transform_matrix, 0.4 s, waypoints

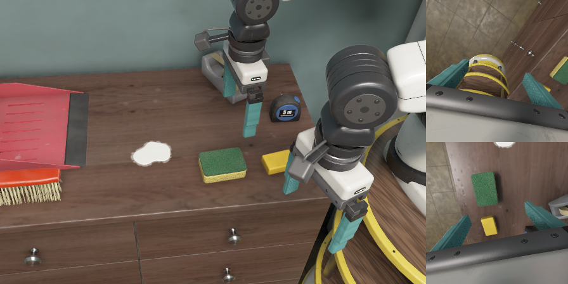R 466 -346 150, -1 0 -100, -19 -98 0, 110. L 511 -50 201, 0 0 -100, 0 -100 0, 110. Camera 870 220 810, -35 -57 -74, -88 48 5
right matrix: 0.983 -0.186 -0.007 0.466 -0.186 -0.983 -0.001 -0.346 -0.007 0.003 -1.000 0.150; gripper: 0.110
left matrix: 1.000 0.000 -0.001 0.511 0.000 -1.000 0.001 -0.050 -0.001 -0.001 -1.000 0.201; gripper: 0.110

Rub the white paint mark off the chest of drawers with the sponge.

right matrix: 0.964 -0.266 0.001 0.507 -0.266 -0.964 0.003 -0.329 0.000 -0.003 -1.000 0.079
